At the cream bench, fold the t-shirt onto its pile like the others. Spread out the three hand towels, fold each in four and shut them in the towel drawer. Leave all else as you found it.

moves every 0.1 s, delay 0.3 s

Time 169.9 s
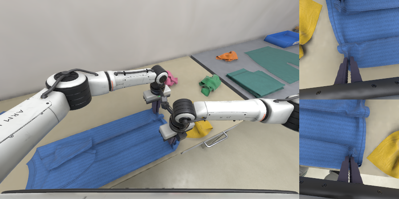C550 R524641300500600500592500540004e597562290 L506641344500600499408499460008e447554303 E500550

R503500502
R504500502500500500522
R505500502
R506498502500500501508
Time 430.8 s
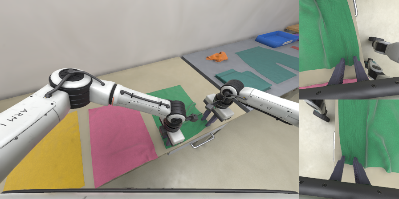C550 R577644329500600500466500594028e619562269 L519644303500600500534500406028e447551304 E500550

R499502503500500500491 L498502504
R499502503500500500491 L499502504500500501491
R499502503500500500491 L499502504500499501491
L499502502500499500495
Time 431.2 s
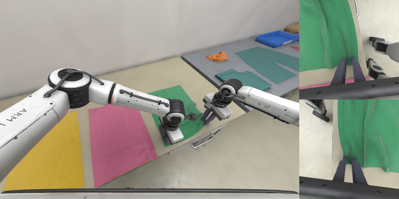C550 R576644331500600500466500594018e618562271 L518644304501600500533500406018e447551304 E500550

hold
R500502500500500500495
R500502500500500500495
R500502501500500500495
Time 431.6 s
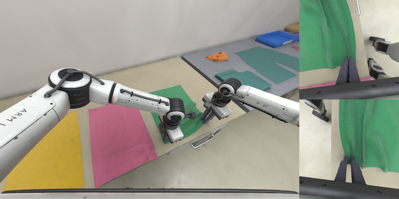C550 R576644332500600500466500594010e617562271 L518644305500600500534500406003e447551304 E500550

L499502501500500500490
R500502500
hold
hold
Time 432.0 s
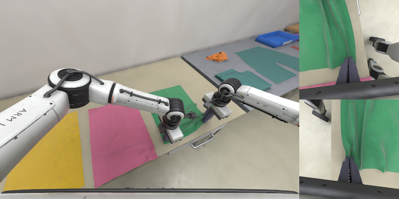C550 R576644332500600500466500594003e617562271 L518644305500600500534500406002e447551304 E500550

R501493498 L500493499
R502484496500499501500 L500484498e500487502
R502478496501499501500 L501478497501499501500
R502478496501499500500 L501477496
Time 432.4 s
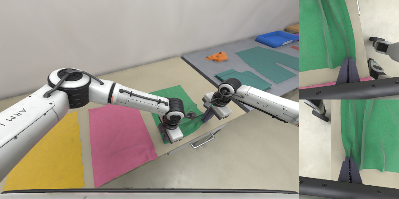C550 R576642331500600500466500594003e618562270 L518642305500600500534500406002e447551304 E500550

R502478496 L501477496
R502477496500499500500 L501477498500499500500
R503476496501499501500 L501477497501499500500
R502475496 L501476496
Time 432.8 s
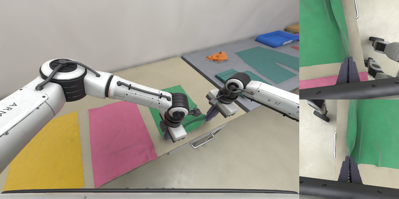C550 R577633329500600501465499594003e621558268 L518633303499600501535501406002e446544305 E500550

R502475496501500500500 L502475496501500501500
R502474496 L501474497
R503473495 L501474497501499501500e501482500
R502473495501499501500 L501473497
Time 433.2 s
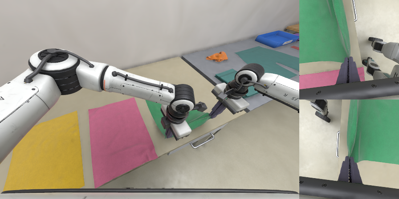C550 R578621327499600503464497593003e624554265 L519621302499600503536503407002e446538305 E500550

R502473496 L501472496
R502472496 L501471497501500500500
R502471497501500500500 L501471498
R502471496 L501471497501500501500
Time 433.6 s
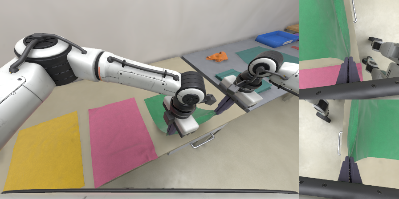C550 R579608325498600505463495593003e626549263 L519608300498600504536505407002e446531305 E500550

R502470495501500501500 L502470496501499501500
R502471496 L502471496
R502482497 L501482498
Le501493499
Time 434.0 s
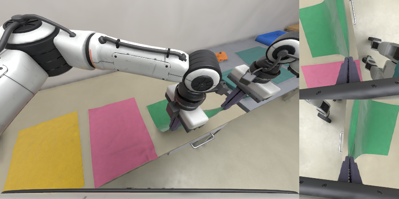C550 R580597324498600506463493593003e627545262 L520597299498600506537507407002e447524304 E500550

hold
hold
hold
hold
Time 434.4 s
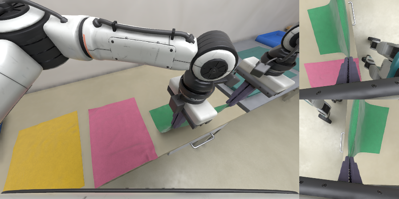C550 R580592323497600506463493593003e627544262 L520592299497600506537507407002e447521303 E500550

hold
hold
hold
hold
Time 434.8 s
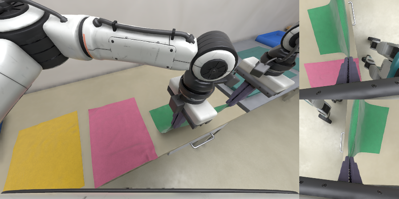C550 R580592323497600506463493593003e627544262 L520592299498600506537507407002e447521304 E500550

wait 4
R500512503499499498500 L500513502499500499500
R499523506498499497500 L500526505498499498500
R497527509498499497500 L499529508498499497500
R497524510498499496500e492505513 L499525509498499497500
R496521512498499496500 L497522510497499497500
R495518514498499496500 L496519512497499497500
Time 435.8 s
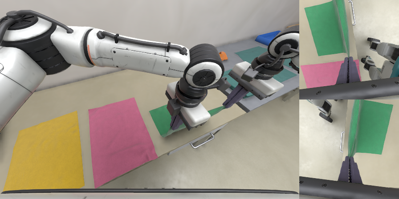C550 R579602326502600503462497592003e625547265 L520602301501600503538503408002e445527305 E500550

R493516517498499496500 L494516516496500497500
R491513522498500496500 L491513521496500496500
R489511525498500495500 L490511524496500496500
R488511526497500495500 L489511526496500496500
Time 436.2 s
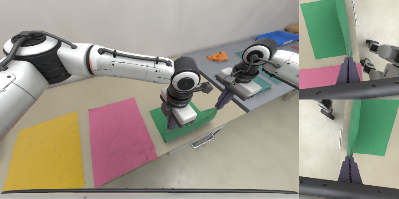C550 R577609332507600500461503592003e619550273 L518610306504600499539497408002e440534306 E500550

R489513525497500495500 L490512525495500496500
R490514524498500495500 L490513523495500496500
R491515522498500496500 L491515521496500496500e492511499
R492517521498500496500 L491517520496500496500e495511499
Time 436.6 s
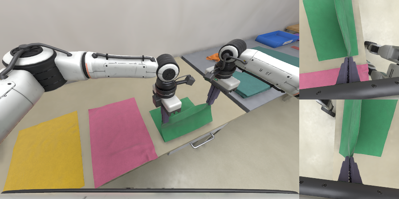C550 R572614343514599495461510592003e607552286 L513615317511599491539488409002e434540306 E500550

R492519520498500495500 L492518519496500496500
R492519518498500496500 L493519518496500496500
R493519515499500496500 L493519516496500497500
R495519513499500496500 L495518513496500497500
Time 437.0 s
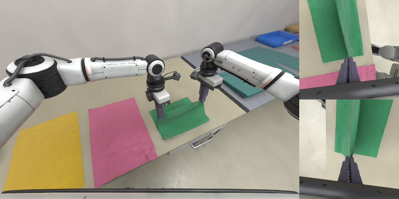C550 R568622352521597491462517591003e594554295 L509622326517597484537479410002e431546305 E500550

R496518512499500496500 L496517510497500497500
R496517510499500497500 L496517509498500497500
R496517508499500497500 L497516508498500498500
R497517507499500497500 L497516507498499498500
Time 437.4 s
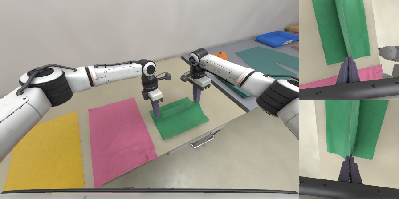C550 R566631359527595487464522591003e581556300 L507631333522595478536471411002e432552304 E500550

R498517506500499497500 L498516506499499498500
R498515504500499497500 L499515503499500498500
R499509502 L500509502
hold
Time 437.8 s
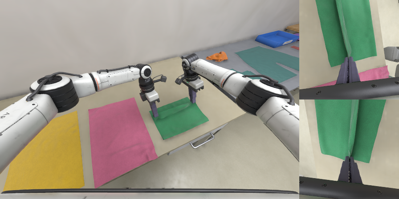C550 R564638361531594486465525590003e570559302 L506638336525594475535467412002e435558303 E500550

L500500500500500500500
hold
hold
hold
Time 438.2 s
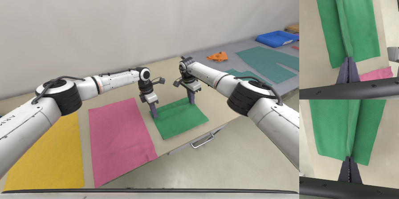C550 R564640362532594486465525590003e566559302 L505640336526593475535466412002e436559302 E500550

R500500501
hold
R499500501
hold
hold
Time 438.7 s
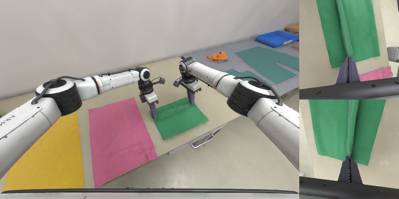C550 R564640362532594486465525590003e566559302 L505640336526593475535466412002e435559302 E500550

hold
R499503500500500500505 L499502500500500500510
R498505500501500501512 L497505500500500500513
R497504501 L497504501501500501500
R498501503502500501515 L498501503502500501523
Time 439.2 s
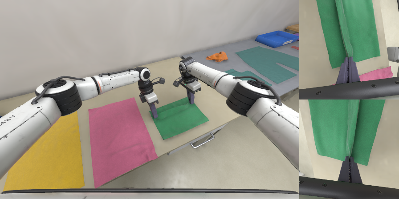C550 R564641362532594486465525590003e565560302 L505640336526593475535467412002e435559302 E500550

R497500505 L498500506502500501500
R498500507502500501508 L496500507502500501508
R495499510504500501500 L496499509504500501500
R495498512505499502506 L495498512505499502506
